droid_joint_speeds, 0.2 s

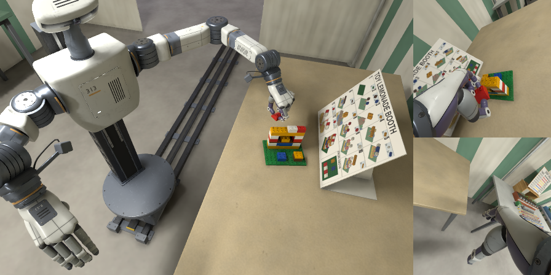R joints 76 59 -40 110 -112 100 -142, 539 -315 273, 0 0 -100, 100 0 0, 96, tips 15 -12 123, 21 106 124, 4 106 125, -13 107 122, -28 104 102. L joints 94 77 -93 92 92 -49 -1, 592 441 131, 8 -2 -100, -96 28 -8, 16, tips 17 -25 107, 17 -67 108, 6 -45 63, -10 -43 56, -22 -42 51. Torso joints 583. Base. Camera 901 -239 838, -47 45 -76, 71 70 -3

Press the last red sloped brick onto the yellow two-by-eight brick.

[0.00, 0.00, 0.00, 0.01, 0.00, 0.00, 0.00, 0.00, 0.000, 0.000, 0.000, 0.000, 0.000, 0.000, 0.000, 0.000, 0.000, 0.000, 0.000, 0.000, 0.000, 0.000, 0.000, -0.08, -0.25, 0.18, -0.48, 0.75, -0.20, -1.17, 0.98, 0.000, 0.000, 0.000, 0.000, 0.000, 0.000, 0.000, 0.000, 0.000, 0.000, 0.000, 0.000, 0.000, 0.000, 0.000, 0.000, 0.000, 0.000, 0.00]
